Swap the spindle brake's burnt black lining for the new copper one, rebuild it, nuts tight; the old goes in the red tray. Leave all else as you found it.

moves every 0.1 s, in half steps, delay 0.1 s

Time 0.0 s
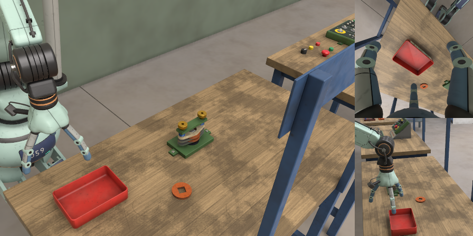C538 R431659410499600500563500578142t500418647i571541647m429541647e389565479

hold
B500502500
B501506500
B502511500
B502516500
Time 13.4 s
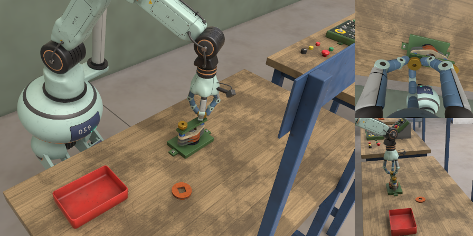C538 R529676477500600500414500449024t500481646i515516646m482505645e455579508

R500498500501396498500t500513494i492478492m519503493
R503498497500398497500t500514494i492473491m520505493
R504498498498422499500t500515493i491473490m521504492
R504498498500448500500i492472490m521506492
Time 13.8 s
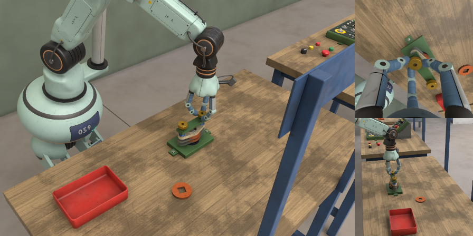C538 R528676477500600500474500404023t500481646i512518645m483502645e455579508

R503502500500518500500t499515493m520507493
hold
R506500502t499516492i492472489m516502493
hold
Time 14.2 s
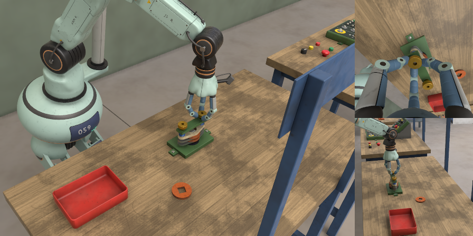C538 R527676477500600500478500402022t500481646i514517646m488509645e454579508

hold
R503500500500500500500m514499494
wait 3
R500500500
Rt499517492m512500495
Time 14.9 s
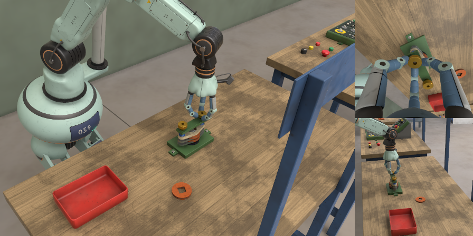C538 R527676477499600500478499402021t500480646i515516646m489509645e454579508

hold
hold
R500500500
Rm509498496
Rm505495497
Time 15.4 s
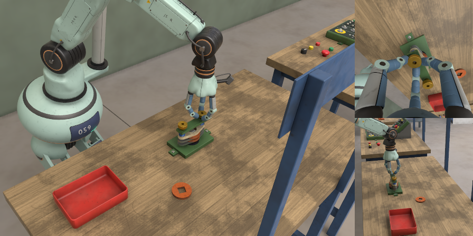C538 R527676476500600500478500402022t500480647i515515646m492512644e454579508

hold
Rt500516492i487479489m503495498
Rt500508497i493492496m502498499
Rt500499500i501500500m500501500
Rt500498500i503501500m498502500
Rt500496500i505501500m497502500
Rt500491500i510502500m487505501
Ri511501500m486503502
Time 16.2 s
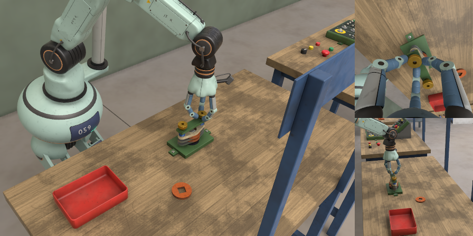C538 R527676476499600500478500402029t500476647i518518646m489514644e454579508

Rt500495500i508499501m488501502
Ri502497500m493500501
hold
Rt500501500
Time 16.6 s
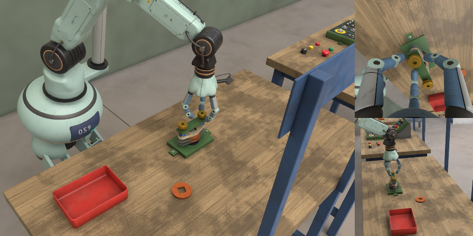C538 R527676477499600500478500402045t500469647i526516647m476516646e454579508

R504496501m499500500
R510492503501500498500m499499500
R510488503
R504488501
R502494501500530500500
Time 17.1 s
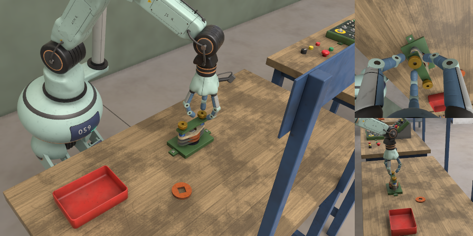C538 R529675477500600500478500402044t500470647i526515646m475515646e454579508

R500502500500570500500
R500506500502592501500
R500506500502598501500
R501506498500598500500
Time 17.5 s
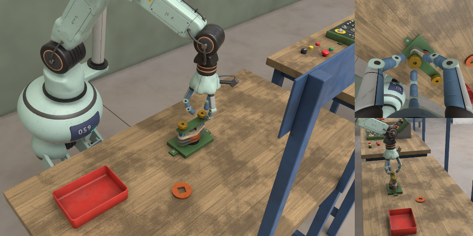C538 R529674477500600500439500421044t500470647i526515646m474515646e454579508

R500508500500598500500t500503499i499499500m502499500
R500508500500598500500t500504499i496498499m504498499
R500506500502596501500t500502500i500499500m501500500
R500504500502568501500t500504500i497498500m504498500
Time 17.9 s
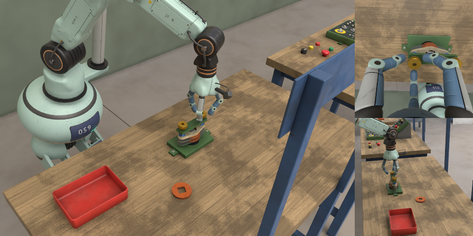C538 R529676477500600500401500484041t500472646i525515646m476514646e455579508

R500502500500528500500t500504501i497498501
Rt500505500
Rt500505500i496498500m504498500
R500498500500500500500t500506500i495497500m504498501
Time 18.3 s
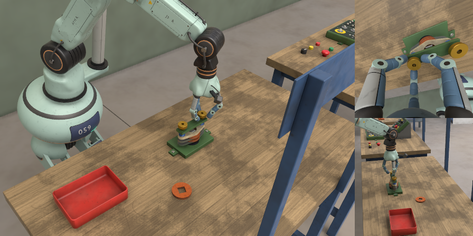C538 R529677477500600501401500514033t500477647i522513647m479512646e455579508

Rt500501500i495497500
R500500500i500500499m504497500
Ri500500499m505497499
Rt500504498i496497498m503498498
Rt500511495i486492494m511494494
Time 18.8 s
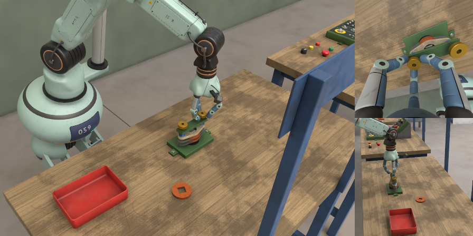C538 R529676477500600501401500514028t500478647i521512647m483510647e455579508

Rt500516493i479488490m517490490
Rt500516493i479488489m518490490
hold
hold
Ri481487490
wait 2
R500498500500492500500t500518492i478485487m521489488
R499498502500484500500t500523488i472481481m527486482
R499500502500482500500i471480480m528486481
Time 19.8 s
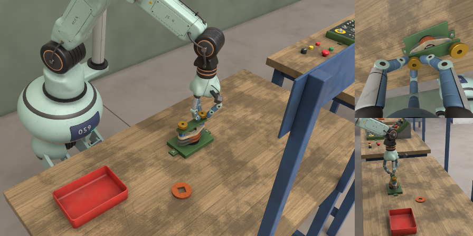C538 R529677477500600501401500512024t500480646i518512647m484509646e455579508

R500500500500482500500t500525486i470478478m530485479
R500498500500484500500t500528484i467476474m533484475
R500498500500486500500t500531481i465474470m536482471
R500498500500488500500t500532479i465472468m538482468
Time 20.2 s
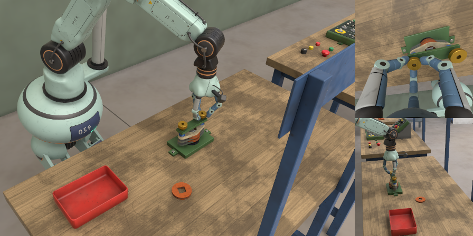C538 R529677477500600500400500499023t500481646i516513646m484508646e455579508

R499498502500488500500
R500498503500488500500i467471468
R500498503500488500500
R499498502500490500500i468469468
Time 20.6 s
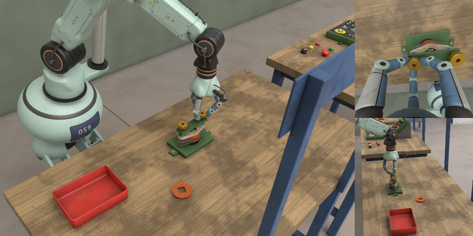C538 R529677477500600500400500491022t500481646i515514646m484507646e455579508

hold
R499498502500496500500i469468468m539485469
R499498502500494500500
R499498502500494500500i469467468m539486469
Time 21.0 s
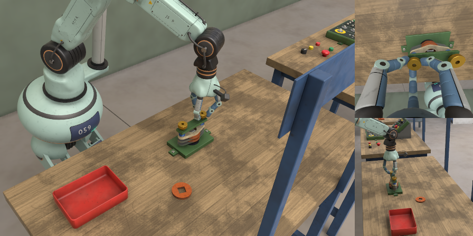C538 R529677477500600500401500487022t500481646i514515646m484506646e455579508

R499498502500494500500
R499498502500494500500i469466467
R500498503500494500500
Rm540487469
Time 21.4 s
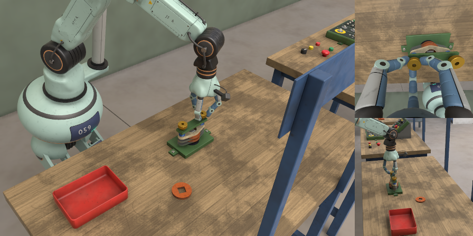C538 R529677477500600500401500483022t500481646i516513646m484506646e455579508

R499498502500494500500
R500500500500500500500
hold
Rt499532480i468468468m541488469
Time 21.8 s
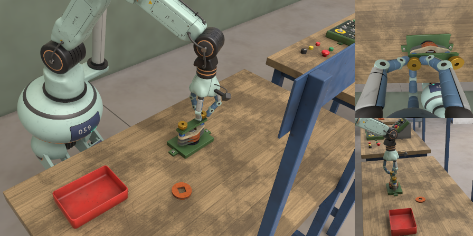C538 R529677477500600500402500482022t500481646i517512646m484507646e455579508

hold
hold
R499498502500492500500
R499496502500486500500
